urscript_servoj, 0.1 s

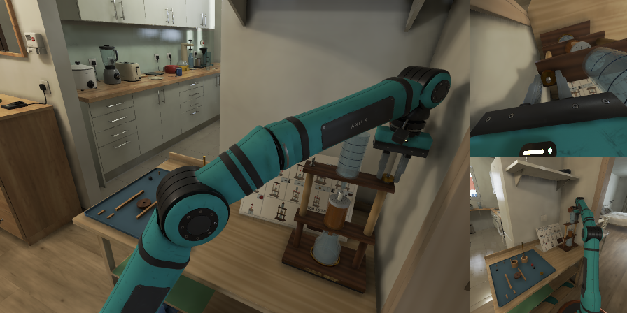R joints 69 23 50 0 107 -44, 349 -740 361, 0 0 -100, 42 91 0, 27. Base. Camera -217 -338 676, 90 -1 -44, 1 -100 4
servoj([1.1991, 0.4090, 0.8679, -0.0003, 1.8607, -0.7656])
rq_move(192)
set_base([0.000, 0.000, 0.0000])

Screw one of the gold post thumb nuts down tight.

servoj([1.1989, 0.4095, 0.8663, 0.0005, 1.8635, -0.7658])
rq_move(215)
set_base([0.000, 0.000, 0.0002])
